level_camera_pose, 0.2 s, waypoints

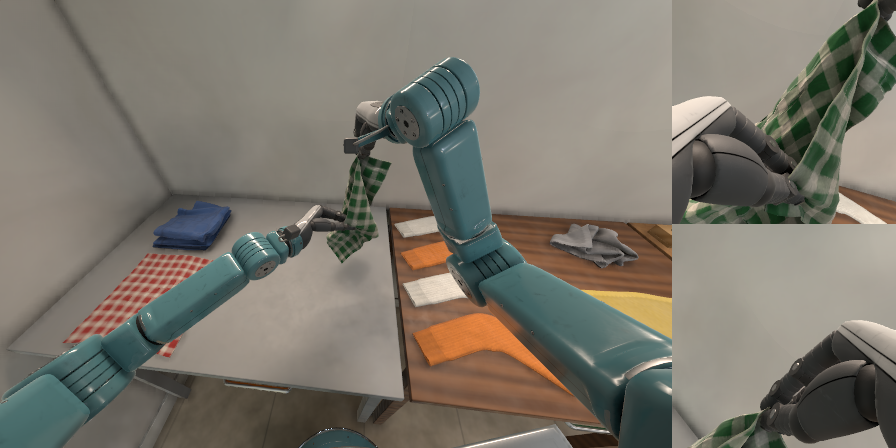R 54 205 438, -9 91 42, -19 -42 89, 0, tips 15 43 125, 22 52 126, 4 46 125. L 32 366 387, 95 31 10, 7 9 -99, 0, tips 14 -46 125, 22 -52 126, 5 -52 126. Base. Head -9 43. Camera 1411, 0 68 73, 100 0 0
R513551359491591542481458589000t500500500i500500500m500500500 L508591347595531510507509401000t500500500i500500500m500500500 B500500500 E500500

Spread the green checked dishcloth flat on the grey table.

Rt505539478i496474485m502489492 L506592346594533510507511401000t506459477i496527486m500516491
